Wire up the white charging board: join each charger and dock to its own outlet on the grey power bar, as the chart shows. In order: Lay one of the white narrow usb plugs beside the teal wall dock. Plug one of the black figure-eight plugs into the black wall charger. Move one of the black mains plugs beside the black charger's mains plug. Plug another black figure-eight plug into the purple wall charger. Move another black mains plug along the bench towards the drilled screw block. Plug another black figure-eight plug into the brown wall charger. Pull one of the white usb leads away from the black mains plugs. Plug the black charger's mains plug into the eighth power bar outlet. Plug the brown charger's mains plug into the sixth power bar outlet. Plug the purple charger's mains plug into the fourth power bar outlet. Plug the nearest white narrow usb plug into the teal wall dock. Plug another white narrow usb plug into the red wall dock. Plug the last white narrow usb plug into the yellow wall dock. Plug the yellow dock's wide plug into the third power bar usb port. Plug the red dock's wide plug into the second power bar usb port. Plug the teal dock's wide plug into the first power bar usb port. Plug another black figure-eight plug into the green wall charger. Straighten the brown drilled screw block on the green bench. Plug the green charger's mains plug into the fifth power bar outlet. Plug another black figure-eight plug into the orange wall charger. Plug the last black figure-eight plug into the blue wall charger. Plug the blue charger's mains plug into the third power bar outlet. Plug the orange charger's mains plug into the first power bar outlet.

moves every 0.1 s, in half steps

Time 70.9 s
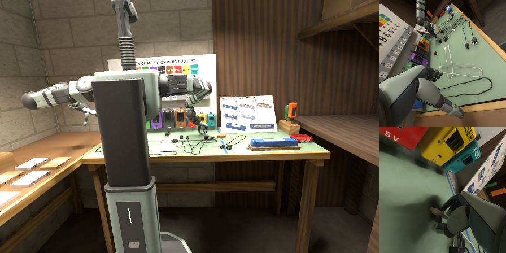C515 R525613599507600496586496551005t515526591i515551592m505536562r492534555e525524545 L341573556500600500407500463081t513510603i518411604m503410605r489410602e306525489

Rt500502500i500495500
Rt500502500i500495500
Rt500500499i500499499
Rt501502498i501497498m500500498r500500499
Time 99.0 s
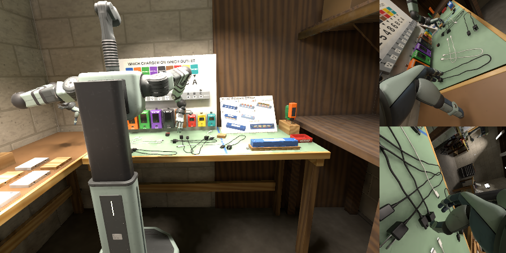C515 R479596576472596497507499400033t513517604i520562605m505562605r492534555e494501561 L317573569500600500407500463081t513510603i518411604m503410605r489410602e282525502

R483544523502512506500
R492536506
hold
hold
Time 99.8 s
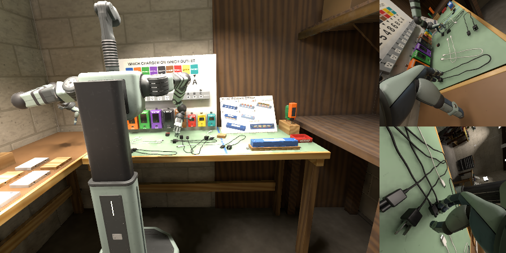C515 R474606579467595500499500400033t513517604i520562605m505562605r492534555e493510563 L317573569500600500407500463081t513510603i518411604m503410605r489410602e282525502

R496524492
R500510462502500500500
R501502434
R503502438
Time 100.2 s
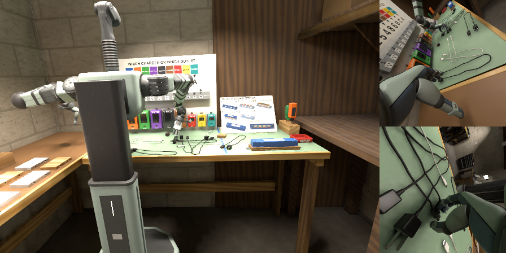C515 R474609573467595501498500400032t513517604i520561605m505562605r492534555e499511560 L317573569500600500407500463081t513510603i518411604m503410605r489410602e283525502

R502500468
R502502500
R499508520
R499516518
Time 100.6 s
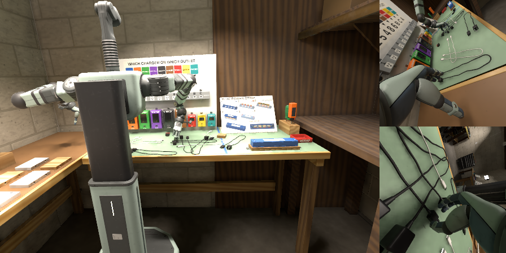C515 R474610571467594501498500400033t513517604i520562605m505562605r492534555e500512560 L317573569500600500407500463081t513510603i518411604m503410605r489410602e282525502

R500518508
R502512498
hold
hold
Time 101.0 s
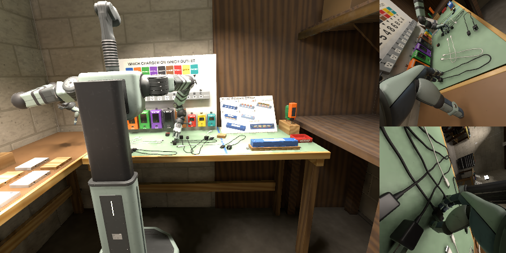C515 R474612572467594500499500400032t513517604i520561605m505562605r492534555e498514561 L317573569500600500407500463081t513510603i518411604m503410605r489410602e282525502

hold
Rt500502500i500500501m500499500
Rt500505500i500496500m500495500
Rt500509500i500492500m500492500
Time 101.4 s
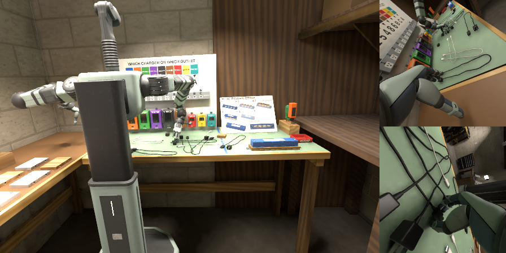C515 R474612572467594500498500400031t513517604i520561605m505561605r492534555e498514561 L317573569500600500407500463081t513510603i518411604m503410605r489410602e282525502

Rt500504500i500495500m500495500
Rt500504500i500495500m500495500
Rt500499500m500498500
Rt501515495i499492498m500493497r500500499
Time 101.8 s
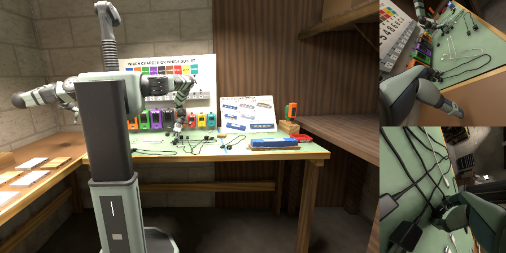C515 R474612572467594500498500400020t513523605i520556606m505555605r492534555e498514561 L317573569500600500407500463081t513510603i518411604m503410605r489410602e282525502

Rt503531486i498484494m500486493r500500497
R498502500502498500500t505540477i498480491m499481489
R480496501502488500500t505537479i498481492m499481490
R458492504502474500500t505537479i497481492m498480490r500500498
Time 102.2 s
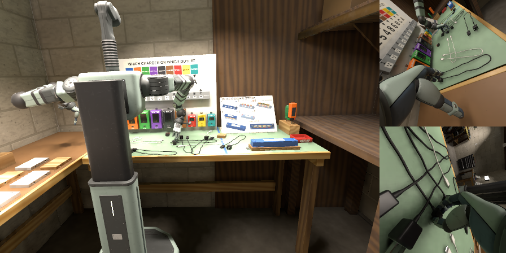C515 R473612572467595500500500400015t513526603i521553604m507554604r492534553e497514561 L317573569500600500407500463081t513510603i518411604m503410605r489410602e282525502

R448488507500464500500t505535481i496483493m497481491r500500498
R448486507500462500500t504528487i497486495m501485493r500500498
R454486506500460500500t502522491i499489496m504491496r500500498
R462486506500460500500t499521492i499490497m505493497r500500498
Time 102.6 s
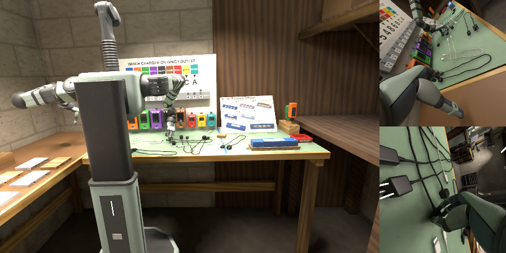C515 R462610574469595491528500404015t516525604i519554605m503552604r492534550e483511567 L317573569500600500407500463081t513510603i518411604m503410605r489410602e282525502

R466488506500460500500t498519493i500491497m502493497r500500498
R468488506500460500500t497517494m501493497r500501498
R470488506500458500500
R472488507500460500500t498518494m500491497
